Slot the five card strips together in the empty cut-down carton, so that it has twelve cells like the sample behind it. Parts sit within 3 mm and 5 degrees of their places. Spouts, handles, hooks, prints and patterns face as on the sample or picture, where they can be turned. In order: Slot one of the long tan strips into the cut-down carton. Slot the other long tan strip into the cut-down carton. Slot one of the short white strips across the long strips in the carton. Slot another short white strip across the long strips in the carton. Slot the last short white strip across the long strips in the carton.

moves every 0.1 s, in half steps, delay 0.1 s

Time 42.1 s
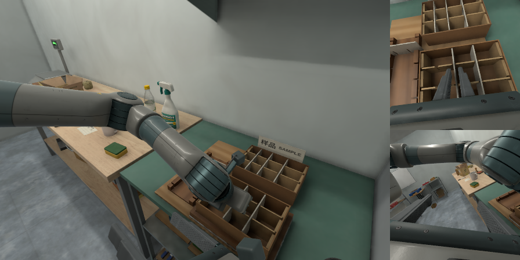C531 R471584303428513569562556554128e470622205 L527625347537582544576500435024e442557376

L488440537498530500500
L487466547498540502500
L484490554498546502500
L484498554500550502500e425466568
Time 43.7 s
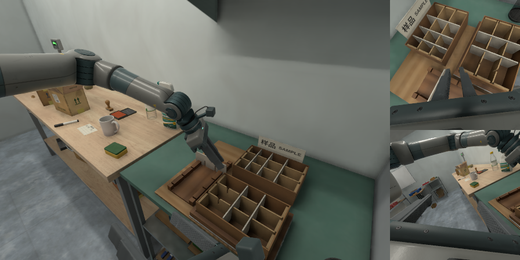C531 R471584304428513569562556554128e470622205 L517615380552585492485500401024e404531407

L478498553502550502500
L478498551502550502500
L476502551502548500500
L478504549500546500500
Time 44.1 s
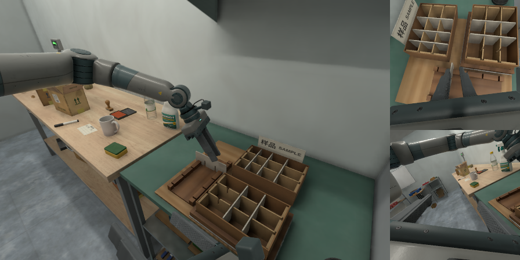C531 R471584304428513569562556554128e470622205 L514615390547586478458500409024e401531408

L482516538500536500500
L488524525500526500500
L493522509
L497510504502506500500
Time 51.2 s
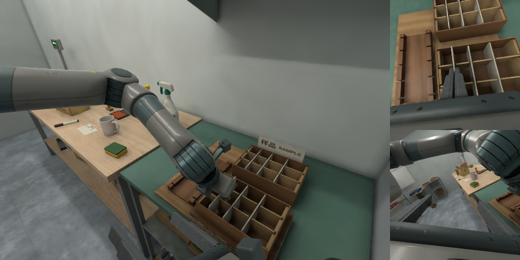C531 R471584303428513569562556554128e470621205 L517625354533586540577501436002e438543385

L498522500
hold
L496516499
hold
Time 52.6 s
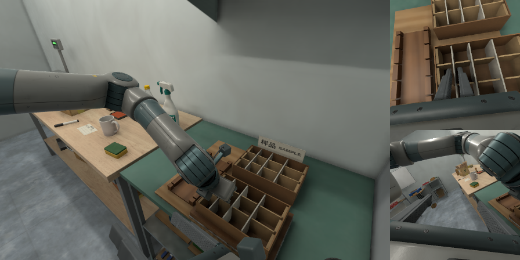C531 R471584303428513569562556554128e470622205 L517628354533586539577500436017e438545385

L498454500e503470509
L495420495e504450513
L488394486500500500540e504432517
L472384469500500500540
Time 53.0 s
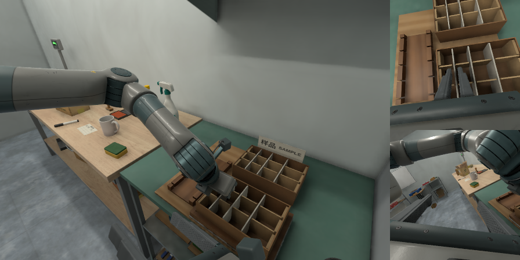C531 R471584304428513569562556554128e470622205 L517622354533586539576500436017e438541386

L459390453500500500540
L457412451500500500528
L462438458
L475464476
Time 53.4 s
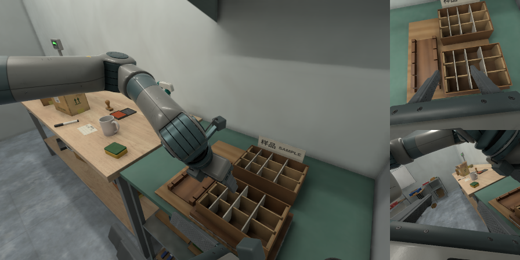C531 R471584303428513569562556554128e470622205 L512603348533586539576500435085e439531388

hold
hold
hold
hold
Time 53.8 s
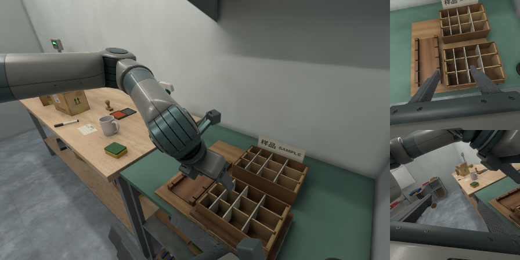C531 R471584303428513569562556554128e470622205 L509599345533586539576500435085e440529388

hold
hold
hold
hold
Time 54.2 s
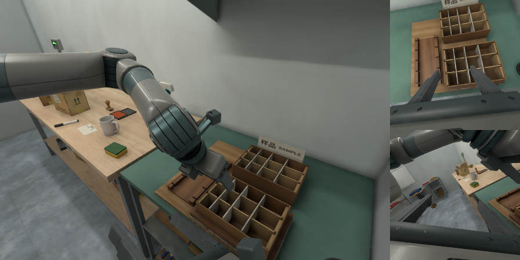C531 R471584303428513569562556554128e470622205 L509599345533586539576500435085e440529388

hold
hold
hold
hold
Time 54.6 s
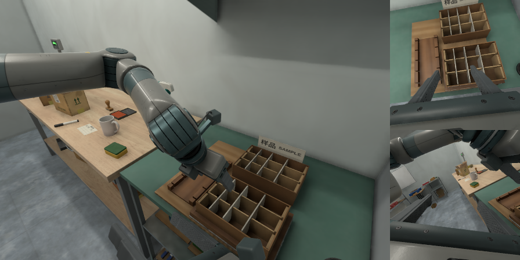C531 R471584303428513569562556554128e470622205 L509599345533586539576500435085e440529388

done
